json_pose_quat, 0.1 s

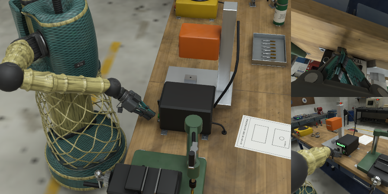R 671 126 39, 53 52 -67, -71 71 -1, 0. Camera 1896 -610 1476, -63 37 -68, 55 84 -5
{"arm": {"position": [0.671, 0.126, 0.039], "rotation": [0.376, -0.350, 0.844, 0.153], "gripper": 0.000}}

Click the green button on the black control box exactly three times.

{"arm": {"position": [0.675, 0.129, 0.039]}}
